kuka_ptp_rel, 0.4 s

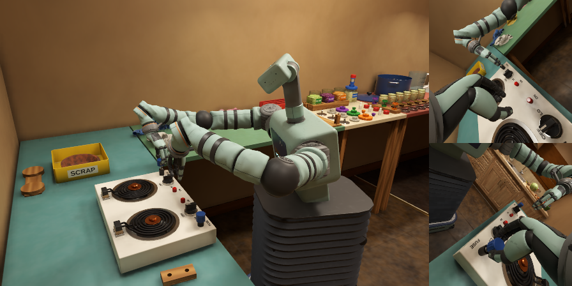R joints 93 31 -40 53 147 -127 -27, 589 -59 124, 0 0 -100, -45 89 0, 21, tips 12 22 104, 20 54 105, 5 56 105. L joints 101 79 -68 101 140 -75 -2, 527 181 182, 0 0 -100, -38 93 0, 22, tips 13 -22 104, 17 -57 106, 3 -57 106. Torso joints 164. Base. Camera 524 1108 663, -11 -92 -37, -99 12 1

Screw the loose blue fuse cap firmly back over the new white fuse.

R: PTP_REL {A1 -1.52, A2 -0.14, A3 0.22, A4 0.90, A5 -1.52, A6 1.12, A7 -0.99}
R: GRIP(5.4)
L: PTP_REL {A1 0.01, A2 0.04, A3 0.00, A4 0.07, A5 -0.01, A6 0.02, A7 0.03}
L: GRIP(22.5)
